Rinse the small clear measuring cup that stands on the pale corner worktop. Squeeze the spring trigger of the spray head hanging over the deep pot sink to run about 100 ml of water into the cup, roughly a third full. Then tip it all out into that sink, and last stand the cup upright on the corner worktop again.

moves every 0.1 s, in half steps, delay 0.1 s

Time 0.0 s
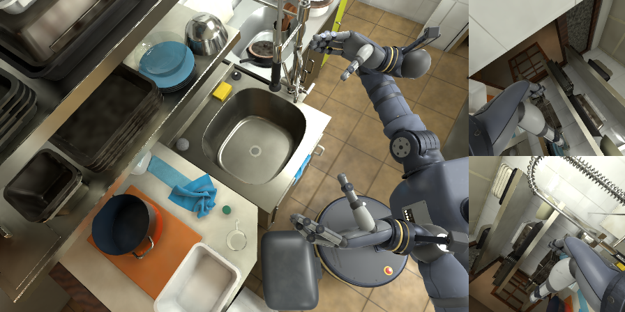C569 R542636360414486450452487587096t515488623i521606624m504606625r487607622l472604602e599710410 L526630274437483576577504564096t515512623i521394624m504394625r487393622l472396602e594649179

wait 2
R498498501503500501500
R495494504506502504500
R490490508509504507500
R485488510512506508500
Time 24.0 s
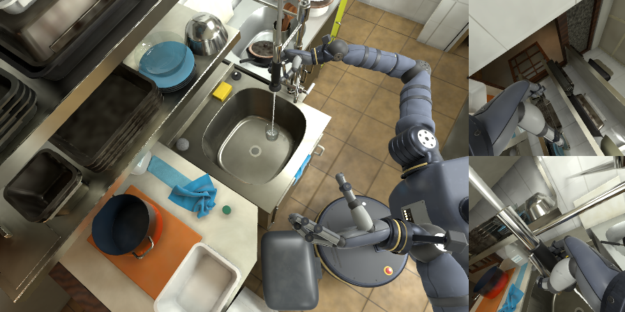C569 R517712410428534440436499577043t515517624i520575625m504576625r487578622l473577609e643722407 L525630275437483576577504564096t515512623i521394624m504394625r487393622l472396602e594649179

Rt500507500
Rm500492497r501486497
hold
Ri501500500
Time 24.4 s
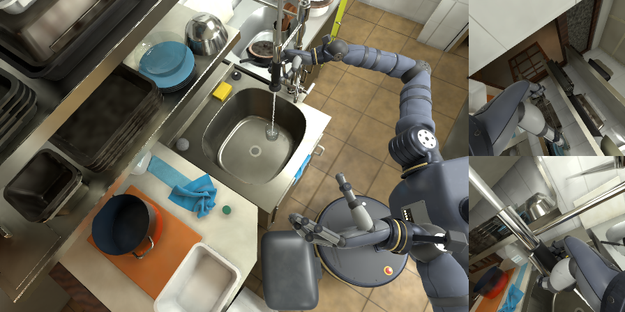C569 R517712410428534440436499577042t515518624i521575625m504576625r488578622l473577609e643722407 L525630275437483576577504564096t515512623i521394624m504394625r487393622l472396602e594649179

Rt500505500i501501500m500493498l500502500
Rt500495500i501511500m500502498r500495498l500510500
Rt500484500i500519500m500513499r501499500l500517498
Rt500478500i500519500m500518499r500510500l500516496
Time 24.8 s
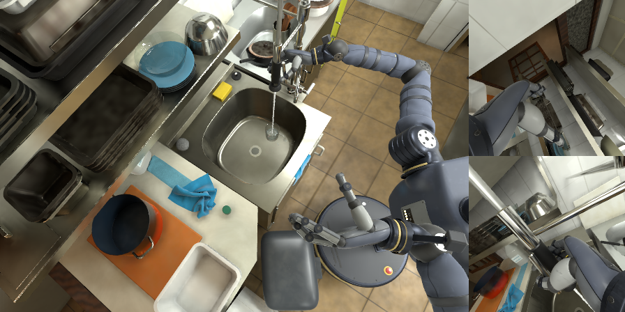C569 R517712410428534440436499577050t515515625i522581625m504578625r488579621l473584610e643722407 L525630275437483576577504564096t515512623i521394624m504394625r487393622l472396602e594649179

Rt500480499m500518500r501511500
Rm500510501r500512500
R500500500t500499500r500510500
Rt500503500m500500501
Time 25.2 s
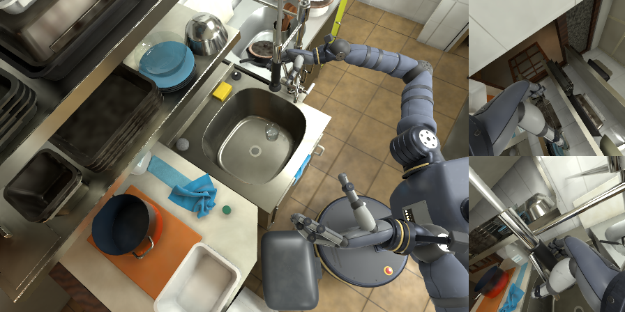C569 R518712410428534440436500577089t515493624i522596625m504597625r488594622l473597606e644722407 L526630274437483576577504564096t515512623i521394624m504394625r487393622l472396602e594649179

Rt500504500 L500500500
hold
Rr500501500
Ri499501500l499501500
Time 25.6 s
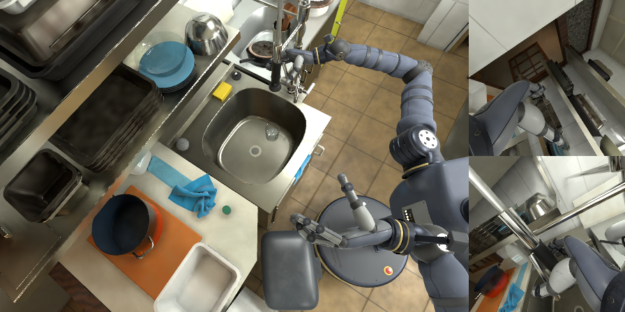C569 R518712410428534440436500577084t515497624i522596625m504597626r488596622l473597606e644722407 L526630274437483576577504564096t515512623i521394624m504394625r487393622l472396602e594649179

R503500501t500492499i500509499m500509500r500509500l499507497
R506500504500502500500t500491499i500510499m500510500l499507496
R512500508500506500500r500508500
R520500513500508500500e519504493
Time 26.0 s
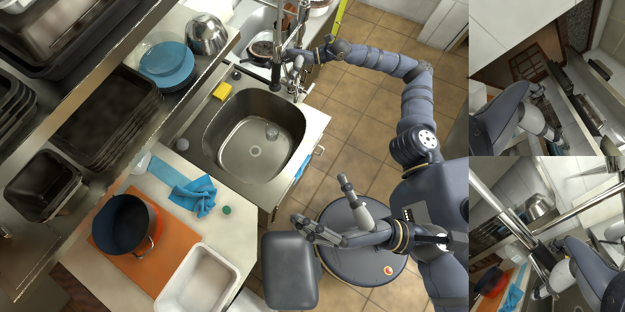C569 R519712411427534441437500578096t515488623i521606624m504606626r488605622l472602604e645722406 L526630274437483576577504564096t515512623i521394624m504394625r487393622l472396602e594649179

R529496514500510500500e523510489
R537492511500514500500
R545490504502514499500
R552492490505510496500 L501500497
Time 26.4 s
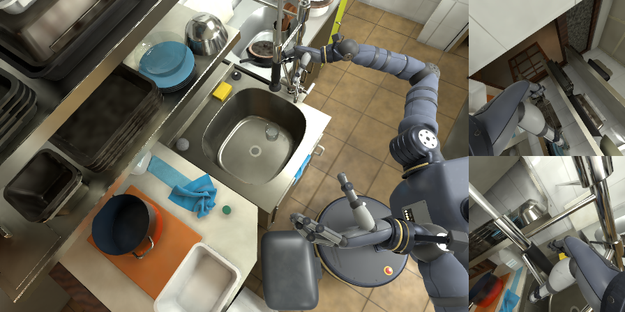C569 R527711413422535448445500583096t515488623i521605625m504607626r488607622l472601604e652722403 L526630275437483576577504564096t515512623i521394624m504394625r487393622l472396602e594649179

R556494480509502490500
R557502471513494484500
R558506466516486481500
R559510464519482477500e533498480
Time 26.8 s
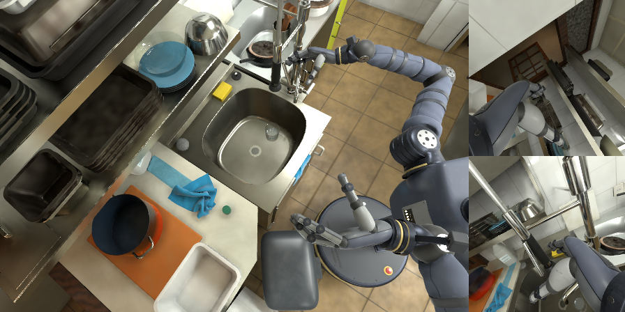C569 R539711407427547450443498582096t515488623i521604625m504607626r488607622l472601604e662721398 L526630274437483576577504564096t515512623i521394624m504394625r487393622l472396602e594649179

R558514462520482475500e529498482
R555516459520480475500
R544520454520480475500
R529530448522484474500
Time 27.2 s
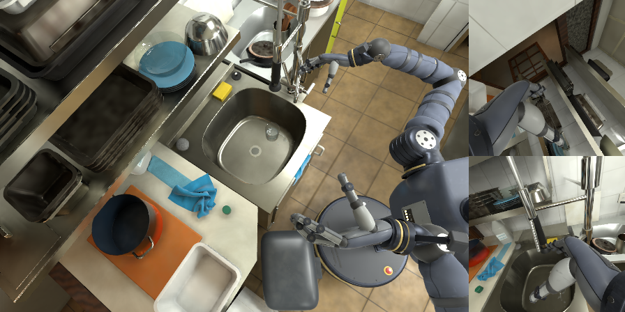C569 R551715400442565450433498574096t515488623i521604625m504607626r488607622l472601604e667720395 L526630274437483576577504564096t515512623i521394624m504394625r487393622l472396602e595650179

R502542441522490474500
R473552438518496476500
R446556440515502479500e441450545
R427556445511508485500e413462556
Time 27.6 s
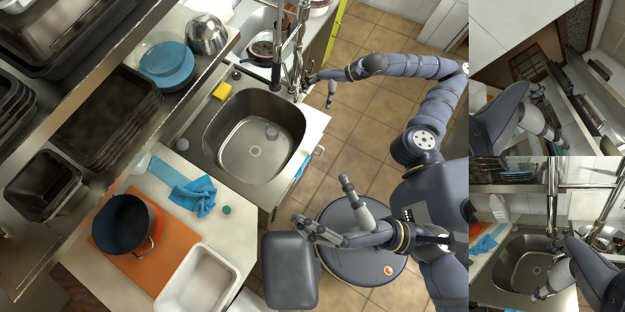C569 R550725387459581458429500570096t515488623i521604625m504607626r488606622l472601604e666711396 L526630274437483576577504564096t515512623i521394624m504394625r487393622l472396602e595650179

R420560450509514490500e391470556
R420564456508518493500e376478550
R424566466507524495500e370492541
R432572475506532498500
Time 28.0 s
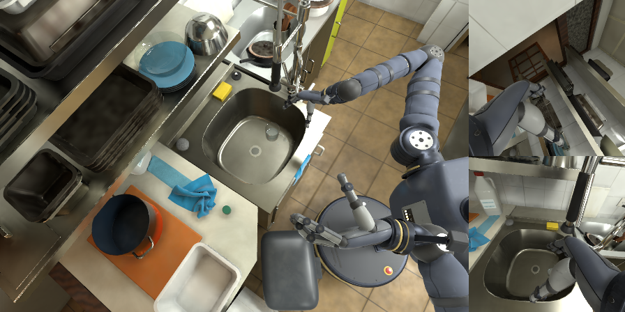C569 R531741377461587469439501579096t515488623i521604625m504607626r488606622l472601604e637704410 L526630274437483576577504564096t515512623i521394624m504394625r487393622l472396602e594649179

R445574485505536502500
R455568496502538506500
R467562504500538506500
R476560510500538506500
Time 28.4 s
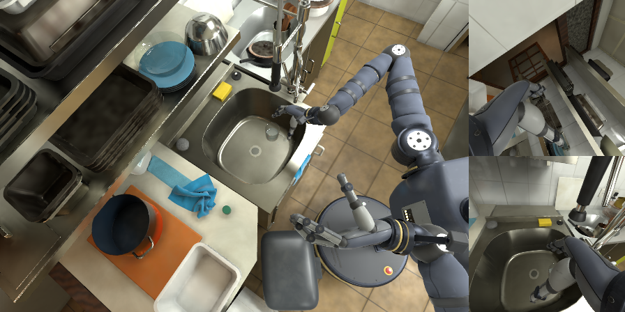C569 R521754376453586481460498592096t515488623i521604625m504607626r488606622l472601604e618705412 L526630274437483576577504564096t515512623i521394624m504394625r487393622l472396602e594649179

R481558512499538507500
R484556513499536509500
R486554514499536509500
R487554516499538507500
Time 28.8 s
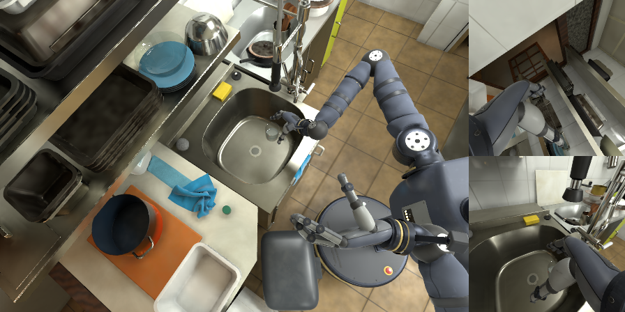C569 R516768380444583497490497599096t515488623i521604625m504607626r488606622l472601604e600709410 L526630274437483576577504564096t515512623i521394624m504394625r487393622l472396602e594649179

R487556516499538507500
R490558517499536507500
R493560520499536507500
R496560521500538504500e448524478
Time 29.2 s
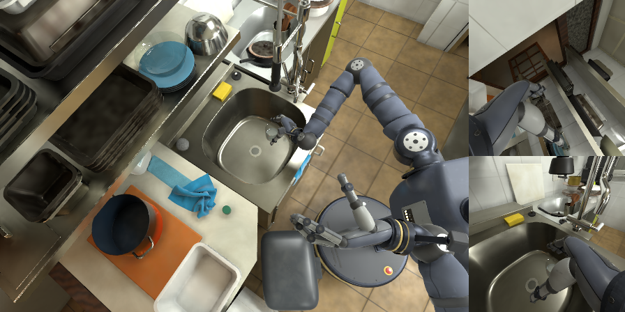C569 R513781384441580512518499598096t515488623i521604625m504607626r488606622l472601604e588715406 L526630274437483576577504564096t515512623i521394624m504394625r487393622l472396602e594649179

R501562523499538503500e452522476
R504564526499538503500
R512570530498536501500
R518572534497536499500
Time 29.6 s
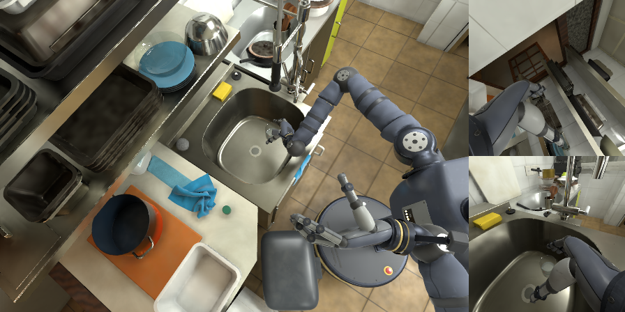C569 R515795391445579527545500589096t515488623i521604625m504607626r488606622l472601604e579721402 L526630274437483576577504564096t515512623i521394624m504394625r487393622l472396602e594649179

R523572536497538497500
R526574539496538495500
R526570539498534494500
R526564537499532496500
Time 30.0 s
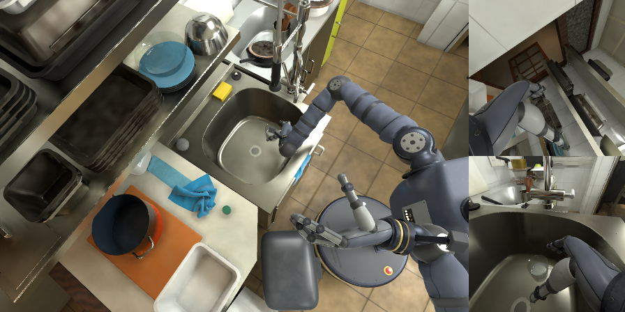C569 R520810399455581538565501576096t515488623i521604625m504607626r488606622l472601604e575726399 L526630274437483576577504564096t515512623i521394624m504394625r487393622l472396602e594649179

R520552529497526497500
R514534518497518497500
R508518510499508498500
hold
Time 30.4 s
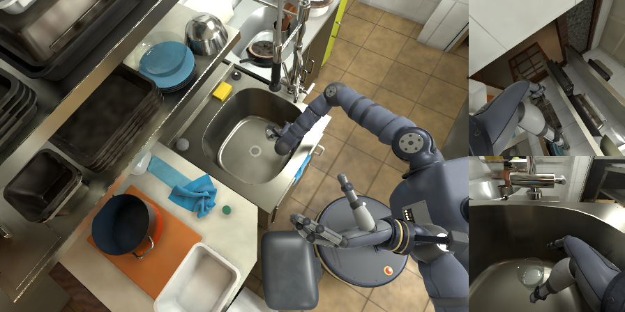C569 R524820404464582544577500563096t515488623i521604625m504607626r488606622l472601604e573731396 L526630274437483576577504564096t515512623i521394624m504394625r487393622l472396602e594649179

R502500499500500500500
hold
hold
R499504503
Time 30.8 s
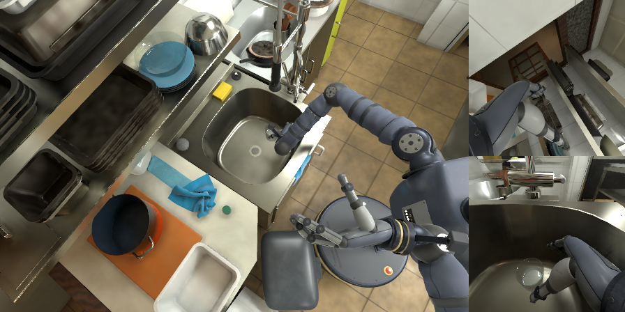C569 R524820404464582544577500563096t515488623i521604625m504607626r488606622l472601604e573731395 L526630274437483576577504564096t515512623i521394624m504394625r487393622l472396602e594649179

R496512506
R489526511
R485540517
R483548522
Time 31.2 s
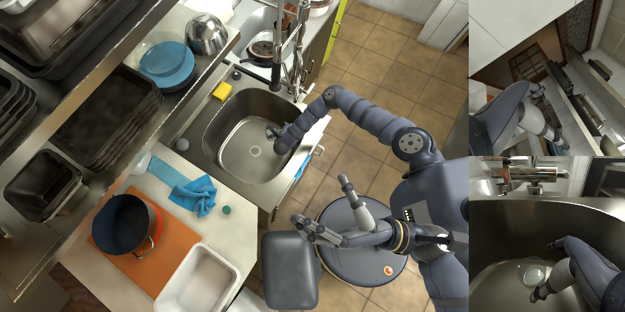C569 R522824406464582544577500563096t515488623i521604625m504607626r488606622l472601604e572733394 L526630274437483576577504564096t515512623i521394624m504394625r487393622l472396602e594649179

R481552523
R484548519
R487538516
R490528513
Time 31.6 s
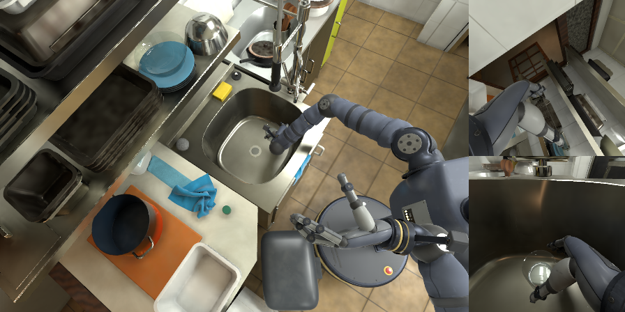C569 R519835411464582544577500563096t515488623i521604625m504607626r488606622l472601604e569740388 L526630274437483576577504564096t515512623i521394624m504394625r487393622l472396602e594649179

R493518509
R497510503
hold
hold
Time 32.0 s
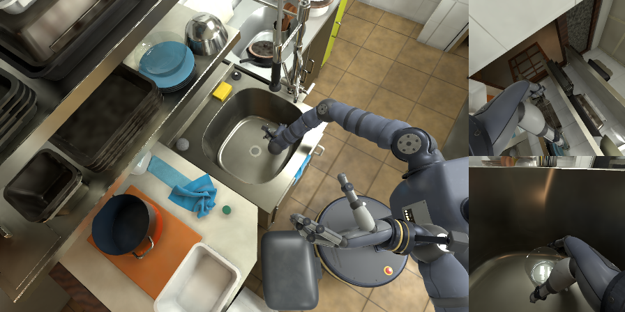C569 R517839412464582544577500563096t515488623i521604625m504607626r488606622l472601604e567743385 L526630274437483576577504564096t515512623i521394624m504394625r487393622l472396602e594649179

Rt500503501i500499501m500499500l500501500
Rt500513502i500491501m500490500r500491500l500491504
Rt500516501i500488501m500488500r500488500l500489505
Ri500488500m500489500l500492503
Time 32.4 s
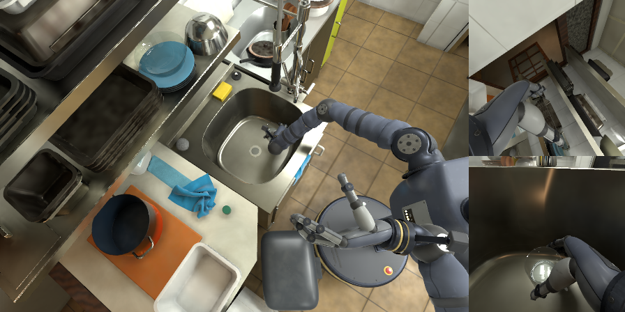C569 R517839412464582544577500563090t515495625i521599626m504601626r488602622l472597606e567743385 L526630274437483576577504564096t515512623i521394624m504394625r487393622l472396602e594649179

Rt500509500i500490500m500489500r500490499l500492502
Rt500494500i500491500m500488500r500489500l500495501
Rt500508500i500499500m500501500r500495500l499502499
Rt500521499i500496500m500502499l499507498
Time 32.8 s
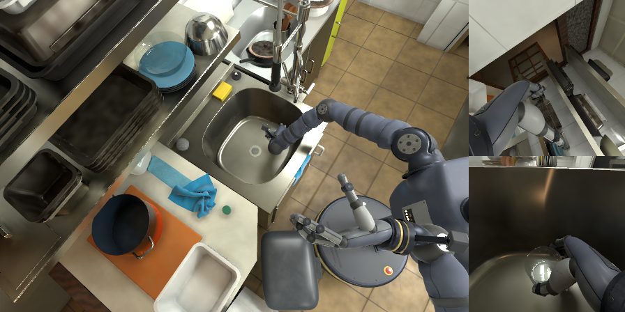C569 R517839412464582544577500563073t516499625i521587626m504587626r488588622l473584610e567743385 L526630274437483576577504564096t515512623i521394624m504394625r487393622l472396602e594649179

Rt501534497i500494501m500500499l499505499
Rt501528497i500488500l500501500
Rt501526497i500482500m500492500r500498500l500497501
Rm500491500l500496501
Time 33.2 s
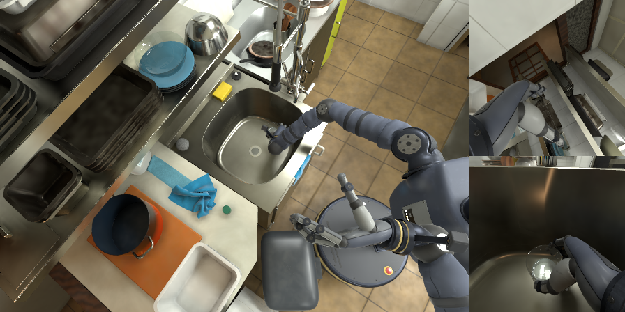C569 R517839412464582544577500563069t515508625i521592625m504592625r488588622l473589609e567743385 L526630274437483576577504564096t515512623i521394624m504394625r487393622l472396602e594649179

Rl500498501
hold
R498492501
R497482499e494484507
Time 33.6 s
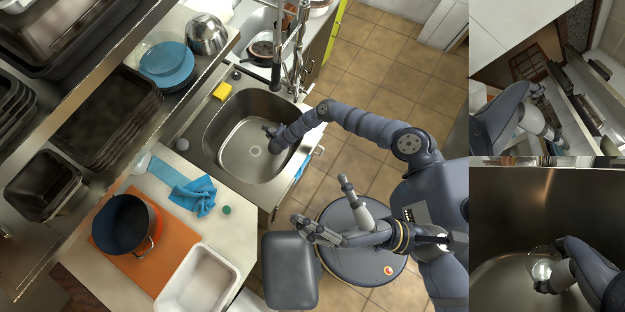C569 R517839412464582544577500563069t516507625i521591625m504591625r488587622l473587610e567743385 L526630274437483576577504564096t515512623i521394624m504394625r487393622l472396602e594649179

R494462496
R491440493
R489424483498502501500
R487418467494504502500
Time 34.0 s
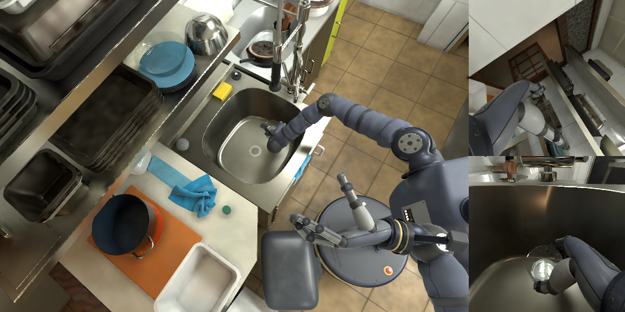C569 R516829411464582544577500563069t516507625i521591625m504591625r488586622l473587610e567738389 L526630274437483576577504564096t515512623i521394624m504394625r487393622l472396602e594649179

R485420452491504504500
R486422443490506502500
R486422437488508503500
R484424433487508505500
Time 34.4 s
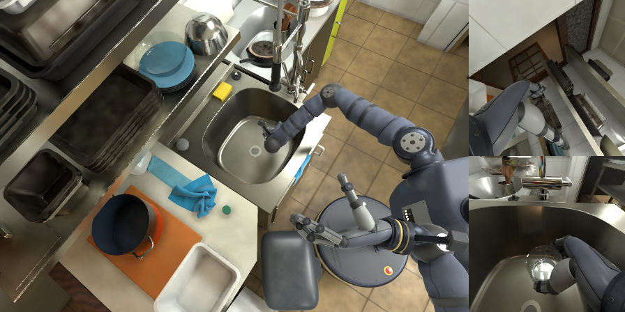C569 R513812400464584540580506560069t516507625i521591625m504591625r488586622l473587610e569729393 L526630274437483576577504564096t515512623i521394624m504394625r487393622l472396602e594649179

R485424431487506505500
R485424429486508503500
R485424429484508504500
R484426427484508504500
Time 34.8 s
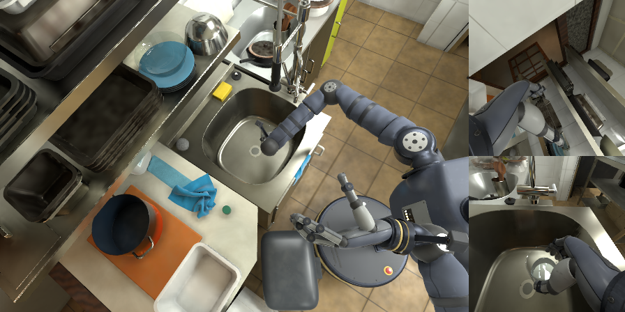C569 R509793383462587532583516553069t516507625i521591625m504591625r488586622l473587610e567723393 L526630274437483576577504564096t515512623i521394624m504394625r487393622l472396602e594649179

R484426427483508507500
R484426427481508507500
R485428429478508509500e480478487
R483430429474510510500e484464491
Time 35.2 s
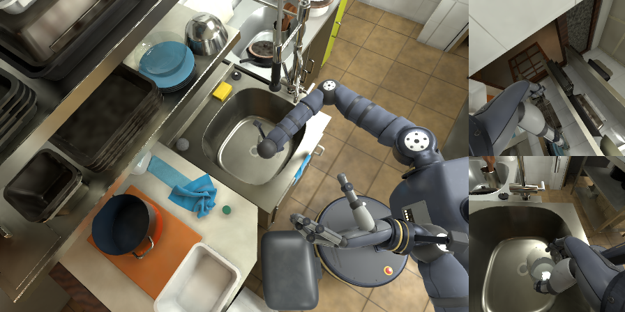C569 R505778367459589522585528545069t516507625i521591625m504591625r488586622l473586610e563719391 L526630274437483576577504564096t515512623i521394624m504394625r487393622l472396602e594649179

R481438436470510512500t500527497m501493500l500501500e490468496
R484450448468510513500
R486466460467508515500
R487478473466508518500
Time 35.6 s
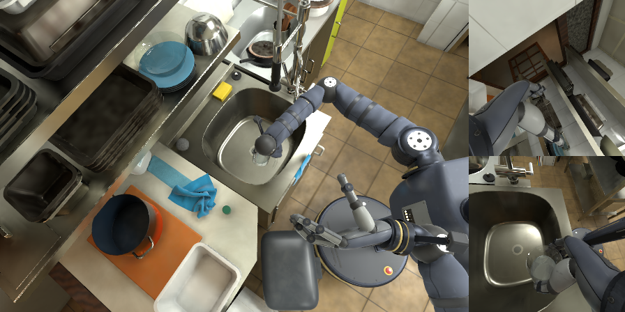C569 R501767354451587505584545531069t514507625i522591625m504591625r488586622l473588610e563715391 L526630274437483576577504564096t515512623i521394624m504394625r487393622l472396602e594649179

R489486483466508518500
R490490487468508517500
R492492486468506517500
R493492488468506517500
